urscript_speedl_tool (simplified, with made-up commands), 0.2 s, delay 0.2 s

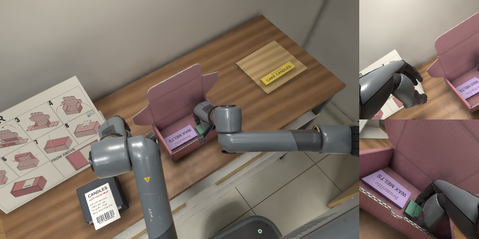R 20 839 431, 0 100 1, -51 -1 86, 30, tips 16 11 124, 25 58 125, 6 58 125, -14 42 56. L -194 659 303, 9 99 14, 51 7 -86, 33, tips 17 -22 123, 26 -71 124, 6 -72 124, -13 -40 67. Base. Camera 858, -7 88 48, 100 7 0

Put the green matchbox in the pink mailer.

right: speedl(in_tool([0.001, -0.005, -0.007, 0.00, 0.00, 0.00]), a=5)
right: rq_move(171)
right: set_thumb([-0.007, -0.066, 0.005])
right: set_index([0.003, 0.033, 0.010])
right: set_middle([0.000, 0.033, 0.011])
right: set_ring([0.000, 0.000, 0.000])
left: speedl(in_tool([0.000, 0.000, 0.000, 0.00, 0.00, 0.00]), a=5)
left: rq_move(168)
left: set_thumb([0.000, 0.000, 0.000])
left: set_index([0.000, 0.000, 0.000])
left: set_middle([0.000, 0.000, 0.000])
left: set_ring([0.000, 0.000, 0.000])
set_base([0.000, 0.000, 0.00])
